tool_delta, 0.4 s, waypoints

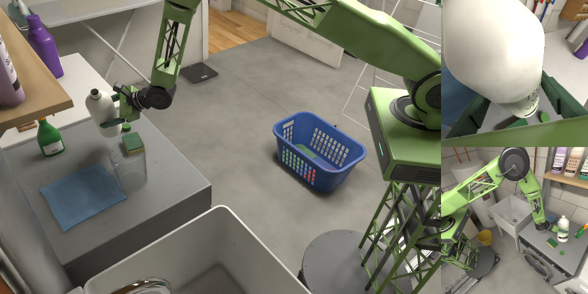R -392 754 1011, -88 46 10, -11 -40 91, 82. Base. Camera 935, 1 66 75, 100 -2 0

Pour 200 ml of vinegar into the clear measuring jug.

R485485476496508469495 B500500500
